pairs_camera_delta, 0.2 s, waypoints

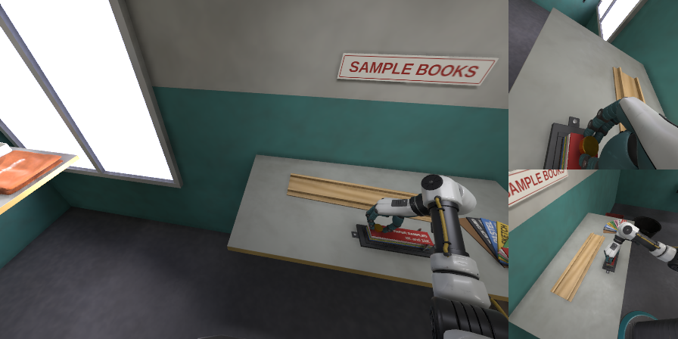R 424 196 687, 0 76 64, -83 -35 42, 20, tips 15 28 124, 23 62 126, 6 62 125, -10 43 56, -22 42 51. Base. Camera 662, 0 -77 -64

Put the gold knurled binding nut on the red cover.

position x=-1 y=+1 z=-1 rotation rx=-0.1 ry=+0.0 rz=+0.0 grip=-15 thumb thumb_x=+2 thumb_y=+16 thumb_z=-4 index index_x=-2 index_y=-9 index_z=-3 middle middle_x=+0 middle_y=-7 middle_z=-3 ring ring_x=+0 ring_y=+0 ring_z=+0 little little_x=+1 little_y=-1 little_z=+1 | base forward=+0 left=+0 turn_left=+0.0
